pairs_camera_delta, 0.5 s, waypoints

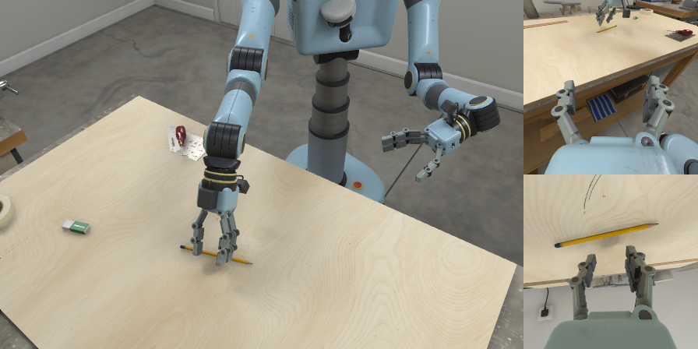R -102 160 834, -13 98 15, 89 18 -41, 50. L 317 -29 967, -87 49 -6, -39 -62 67, 104. Camera 738, -5 -72 -69

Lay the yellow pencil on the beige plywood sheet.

R: position x=+2 y=+17 z=+16 rotation rx=-0.7 ry=+2.2 rz=+1.5 | L: position x=+0 y=+0 z=+0 rotation rx=+0.0 ry=+0.0 rz=+0.1
